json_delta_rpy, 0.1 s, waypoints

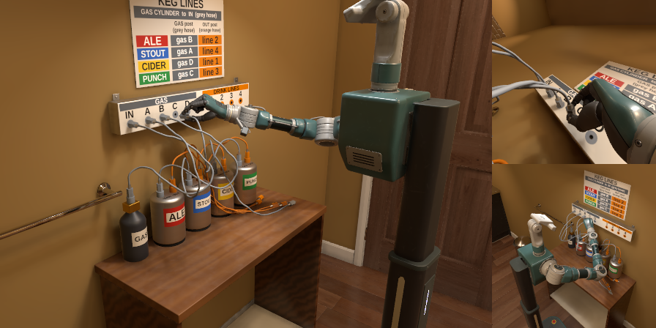R 642 228 452, 62 71 -34, -9 49 86, 6, tips 14 32 124, 16 60 125, 7 46 63, -10 43 55, -22 42 51. Base. Camera -442 1031 727, 67 -67 -32, -71 -71 1

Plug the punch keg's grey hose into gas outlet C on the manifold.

{"arm": {"position": {"x": 3.6, "y": 1.4, "z": 1.0}, "rotation": {"roll": 0.1, "pitch": -2.3, "yaw": 0.7}, "grip": 0.00, "thumb": {"thumb_x": 4.0, "thumb_y": 22.0, "thumb_z": -8.0}, "index": {"index_x": 2.0, "index_y": -18.0, "index_z": -7.0}, "middle": {"middle_x": -0.1, "middle_y": -0.6, "middle_z": -0.6}, "ring": {"ring_x": 0.7, "ring_y": -0.6, "ring_z": 0.3}, "little": {"little_x": 0.5, "little_y": -0.5, "little_z": 0.0}}, "base": {"forward": -0.1, "left": 0.3, "turn_left": 0.0}}
